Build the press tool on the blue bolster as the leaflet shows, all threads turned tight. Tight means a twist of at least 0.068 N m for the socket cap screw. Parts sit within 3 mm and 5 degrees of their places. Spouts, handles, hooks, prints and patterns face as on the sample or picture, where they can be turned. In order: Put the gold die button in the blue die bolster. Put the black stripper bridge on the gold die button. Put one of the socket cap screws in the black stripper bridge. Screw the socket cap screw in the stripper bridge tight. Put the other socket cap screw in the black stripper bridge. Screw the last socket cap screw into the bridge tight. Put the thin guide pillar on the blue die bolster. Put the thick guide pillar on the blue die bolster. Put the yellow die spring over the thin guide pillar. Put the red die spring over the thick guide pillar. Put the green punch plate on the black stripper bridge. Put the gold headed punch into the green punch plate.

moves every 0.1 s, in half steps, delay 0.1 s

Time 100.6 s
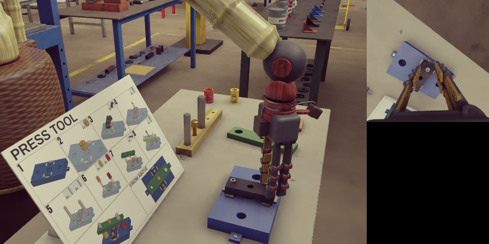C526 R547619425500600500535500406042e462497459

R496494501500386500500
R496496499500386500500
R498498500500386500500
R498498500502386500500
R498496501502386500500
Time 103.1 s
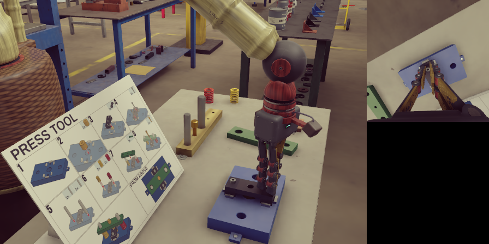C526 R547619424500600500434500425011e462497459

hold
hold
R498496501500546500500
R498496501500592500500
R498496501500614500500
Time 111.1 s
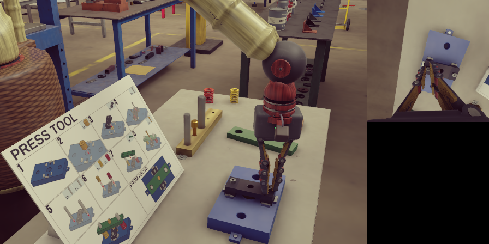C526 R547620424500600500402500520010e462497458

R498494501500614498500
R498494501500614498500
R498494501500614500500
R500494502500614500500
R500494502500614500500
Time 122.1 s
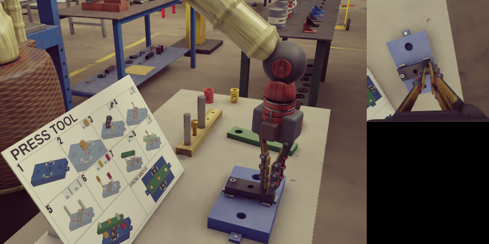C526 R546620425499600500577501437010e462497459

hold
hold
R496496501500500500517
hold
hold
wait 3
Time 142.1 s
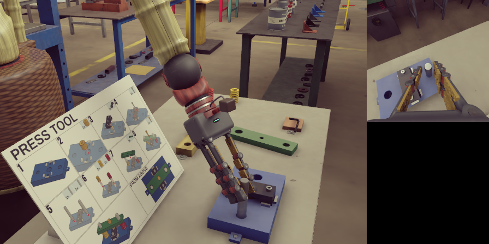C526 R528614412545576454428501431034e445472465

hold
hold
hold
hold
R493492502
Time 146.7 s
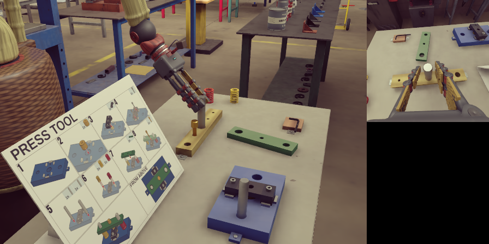C526 R510611520563571469456500410043e433464527

hold
hold
Re514502510
hold
hold
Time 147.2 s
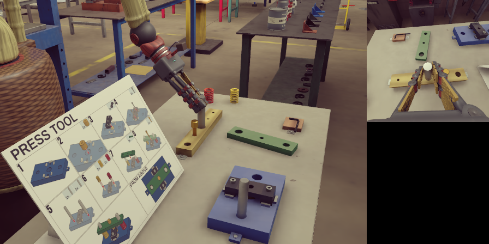C526 R510612520563571470456500410024e434464527

hold
hold
R498490500
R498482500
R499464498
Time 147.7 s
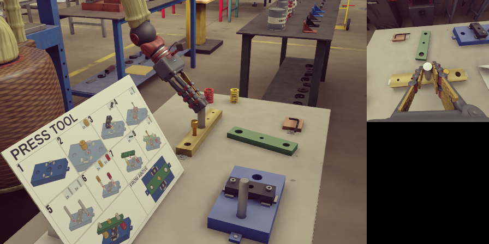C526 R510612520563571470457500410024e434464528

R500452492
R508444477
R514444458498504500500
R526454436
R536466418500506500500
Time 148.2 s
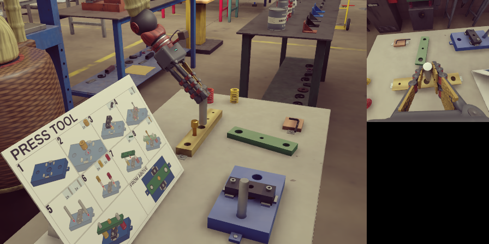C526 R512601516563571469456500410024e430456523

R539478404500506498500
R542482401500506498500
R541488399499506498500
R541488399498506500500
R540490401498506500500e531512448
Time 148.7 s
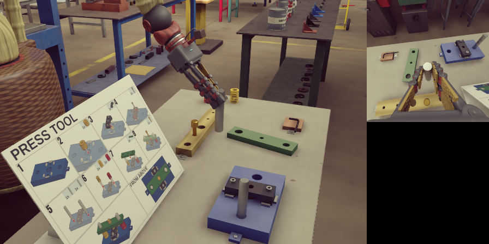C526 R524597491561571466451500413024e433454508

R540492401500506498500e533518446
R540494401500506498500
R541496399498506500500
R540500403498506500500
R536504410499506498500
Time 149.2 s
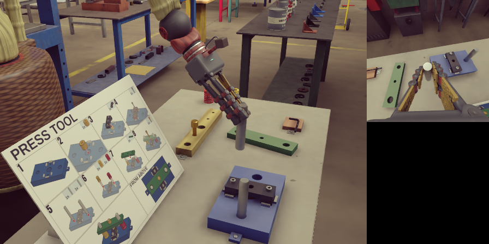C526 R537596462559572462447500415024e441459491

R527512428500504498500
R521514447500504498500
R509514471
R501510488
R496508499
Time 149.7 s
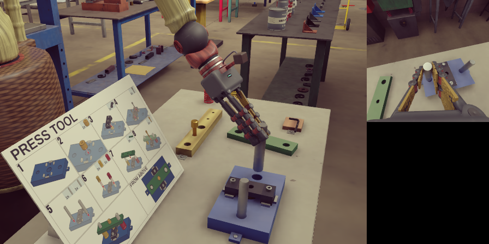C526 R543601447558572461444500417024e444464484

R498504500
R498502500
hold
hold
hold
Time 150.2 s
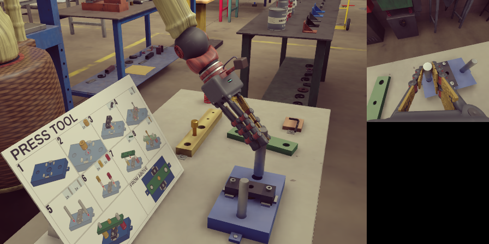C526 R544603447558571461444500417024e445467484

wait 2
R496496499
R496498499
R494500501
R494502501
R494506501498500500500
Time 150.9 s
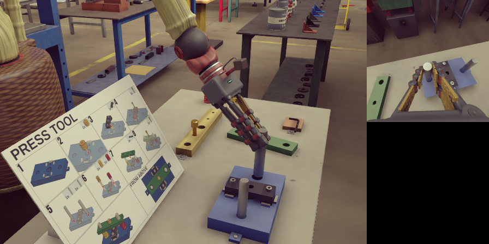C526 R543604447558571461444500417024e446467484

R494506499
R494508499
R496506499
R496506501
R496512501
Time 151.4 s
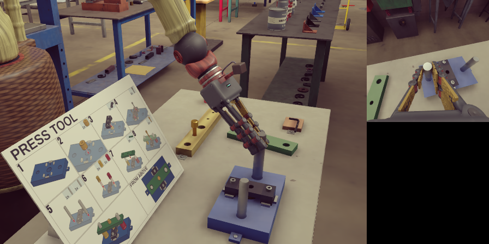C526 R543606447558571460444499417024e446469484

R496516499
R496520499
R496522499
R498496500500500500500
R494494501502500500500
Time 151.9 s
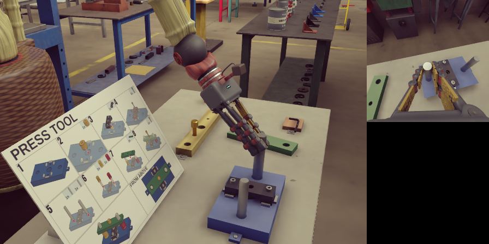C526 R543607447559570459444499417024e447471484

hold
hold
hold
hold
R494496501504500501500
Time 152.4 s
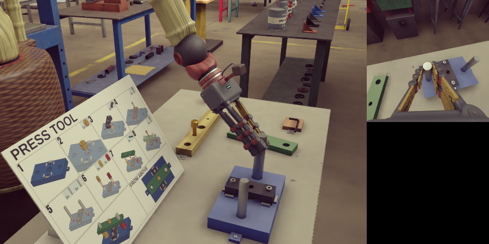C526 R543607447559570459444499417024e447470485

R492500500
R491506502505500503500
R489514502
R489524504
R489534504505500505500
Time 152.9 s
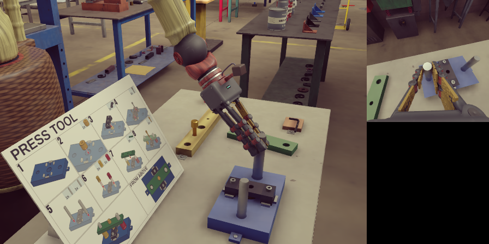C526 R543607447559571460443500418024e447470484

R489542504
R489546502
R487546503505498505500
R485542503505498505500
R485536503
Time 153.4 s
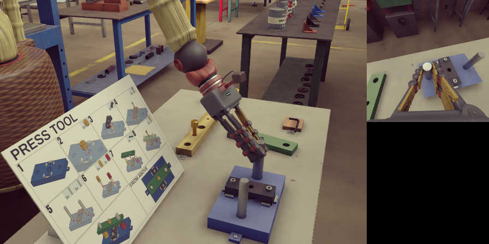C526 R543612447558571461444500417024e448474484

R485538505
hold
R485540505
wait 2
R485540505506500508500
R485542505
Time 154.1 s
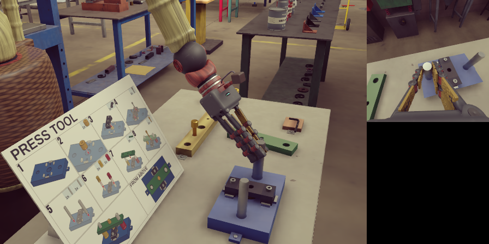C526 R543612447559571461444501417024e449475484

R485544505
R483546504
R482548506
R482550506
hold
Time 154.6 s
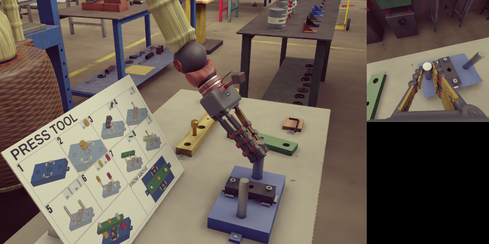C526 R543612447558571460443501418024e449475484

R482550506506498510500
hold
hold
R487524503506498508515
R491502502508500508500
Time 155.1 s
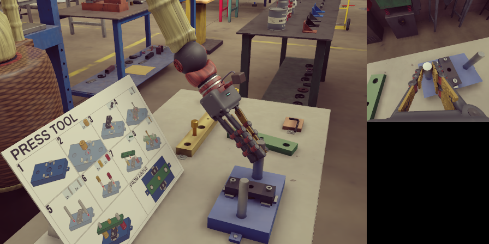C526 R543612447558571460443501418024e449474484

R494496501507500506500
hold
hold
hold
hold
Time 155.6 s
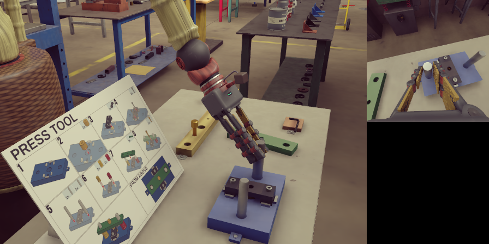C526 R543612448556574462443501418033e448472483

hold
hold
R494492501
R488486505
R481474510
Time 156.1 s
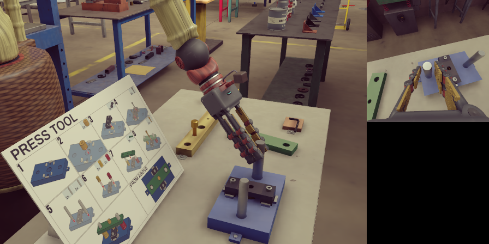C526 R542611448556574463443501418039e448472483

R472468516500500500540
R470458524500500500540
R466458531500498500540
R472462547500496500540
R480474565500494502540
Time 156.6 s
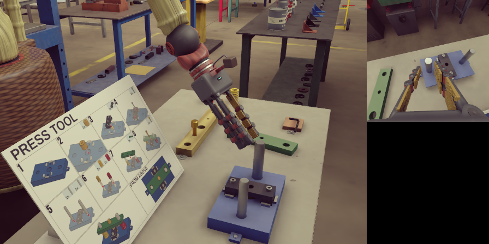C526 R536603453556574463444502417039e442463487

R492486586500492502540
R501496601502492500534
R503502608502490500500
R506502606500488500500
R506504604500488500500
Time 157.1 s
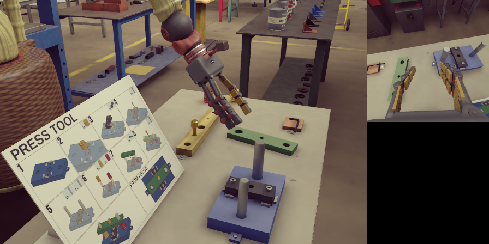C526 R534600477558574467450501414077e440459499

R507506607502490499500
R509506607502490499500
R507508607500488498500
R509508607500488500500
R509508607500488500500
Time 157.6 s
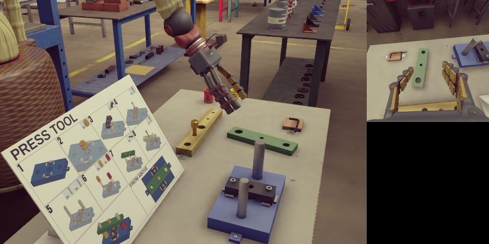C526 R537603505561574473458501409085e442461514

R510508605500488498500
R508508605500488498500
R510506605502490499500
R509508607502490499500
R509510607500488498500
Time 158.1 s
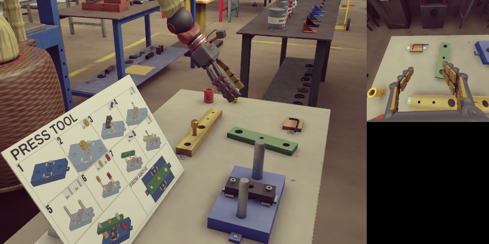C526 R540606534564574478467501406085e443466529

R507510607500488498500
R508510605500488498500
R510512605500488498500
R510514605501488496500
R509518601501490496500
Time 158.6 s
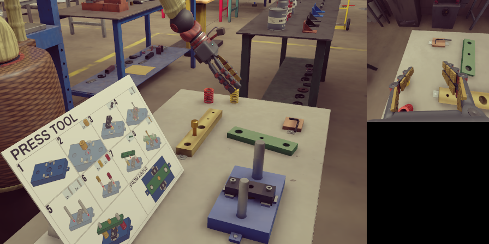C526 R543610566567573485477501403085e444475547

R506524588500490498500
R504526571500492498500
R502524544500494498500
R501520523500496498500
R499512506
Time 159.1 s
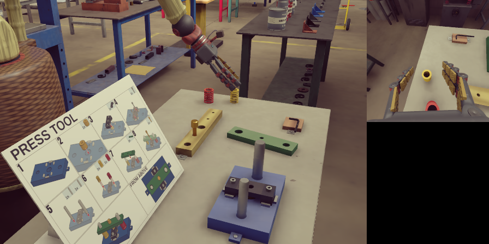C526 R545617584569572489483500401085e444484555

hold
R497496497
R496496499
hold
hold
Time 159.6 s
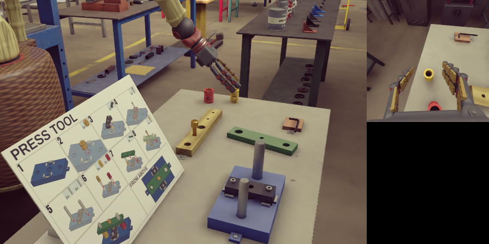C526 R545619585569571490484501401085e445486555

R497500497
R497506497500500500460
R497518497500500498460
R497524497500500498460
R495528497
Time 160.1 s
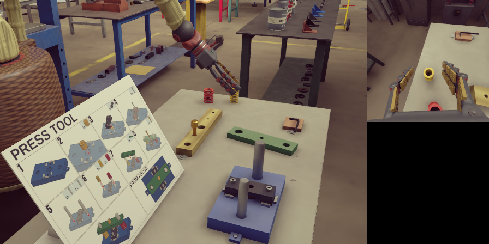C526 R545622585570571490484501401085e445488556

R497526497498498500500
R495522497498498500460
R496512499500500498460
R496502499500500498460
R497498497500500500467
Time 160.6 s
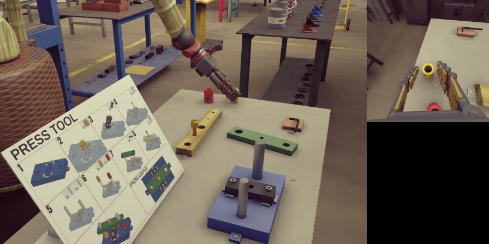C526 R545628585570571489485500401050e446494557

R497494497
hold
hold
hold
hold
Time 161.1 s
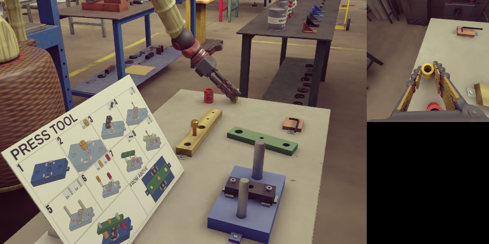C526 R545628585570571489485500401032e446494557

hold
R497490495
R496482489
R495470470500504500500
R492462449502506500500
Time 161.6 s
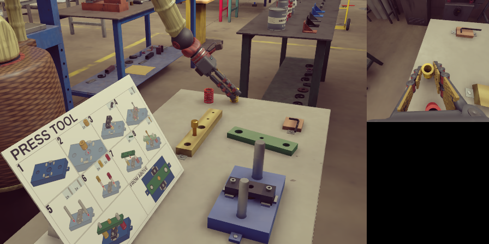C526 R545626583570571489484500401031e446491555

R489458423501508502500
R490460405501510502500
R488464394500512502500
R487470390500514502500
R487472390500514502500
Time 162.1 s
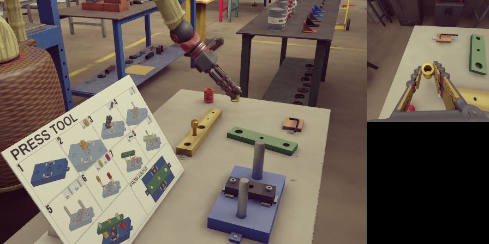C526 R543618561568572484477501403031e445481545

R489472392500512502500
R487474390500512502500
R487474390500514502500
R487474390500514502500
R487474392500512500500
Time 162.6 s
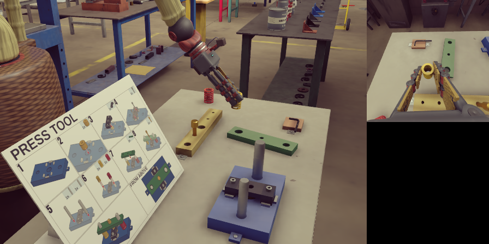C526 R540612533564574478466501406031e445472530

R487476390498512500500
R487474390498512500500
R487474390500514502500
R487474390500514500500
R487476392498512500500
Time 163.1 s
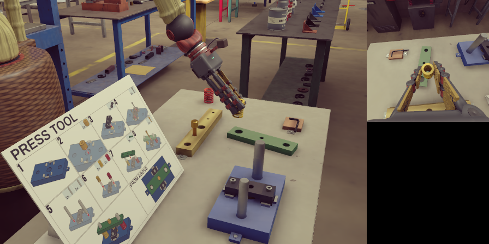C526 R538606504560574471456501410031e443465515

R487476392498512500500
R487476392498512500500
R487478390498512500500
R487478390498514500500
R487476390498514500500
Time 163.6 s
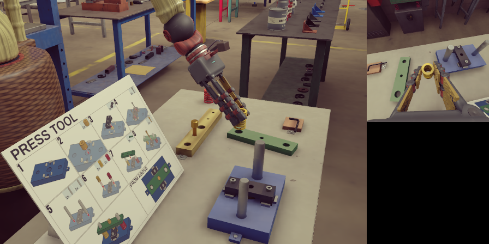C526 R535600472557574463445500416031e440460498

R487476392498512500500
R487476392499512498500
R487478390499512498500
R485480390499512498500
R487480390499512498500
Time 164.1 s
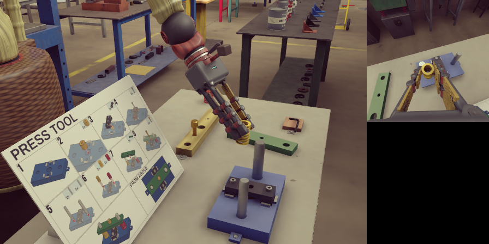C526 R532596446554573457438500422031e438459487

R487480392499514498500
R487484392498512500500
R485490398496512499500
R487498415499510498500
R490502438499508498500
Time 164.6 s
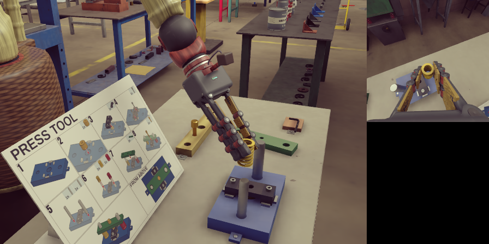C526 R530593418549572451430500429031e436459474

R494506464
R495510485
R497510497
R496508501
R498504501
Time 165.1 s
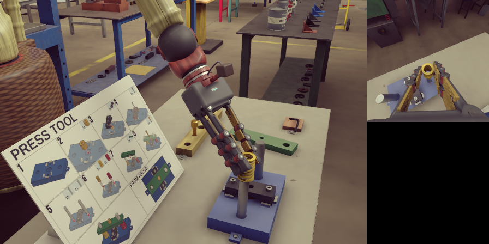C526 R529596411549571450428500431031e437462469

hold
hold
hold
Re524498493
hold
hold
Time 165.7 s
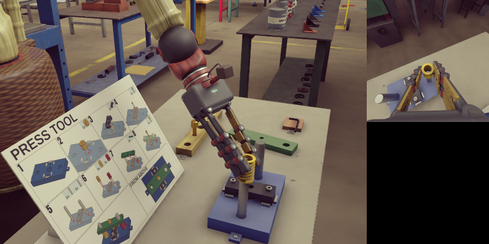C526 R529597411549571449428500431031e438463469

hold
hold
hold
Re517504496
hold
hold
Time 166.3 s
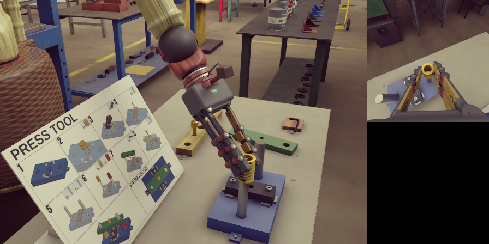C526 R529597411549571449428500431031e438462468

hold
hold
hold
R496496501
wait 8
R494498501498500500500
R494500501
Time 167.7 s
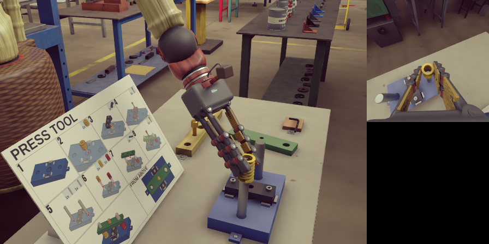C526 R529597411549571449428500431031e438462468

R496504501
R498504500
R496506501
R496504499
R496500499500500498500
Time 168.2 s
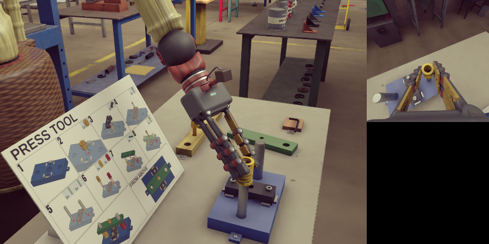C526 R529599411549571449428500431031e439464468

hold
hold
hold
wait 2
R498502501
R496510501
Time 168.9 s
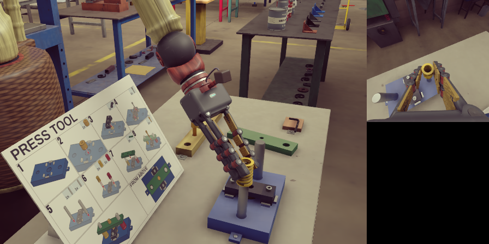C526 R529599411549571449428500431031e439464468

R496522501
R496532499
R496540501
R496542501
R496540501
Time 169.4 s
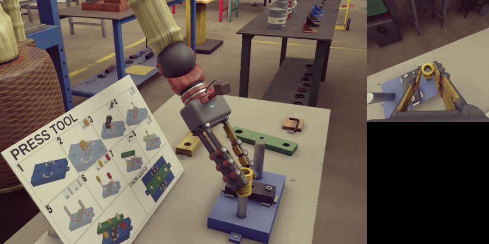C526 R529606411549571449428500431031e441470467

R496538501
R496538501
R496536501
R496528501
R496520501
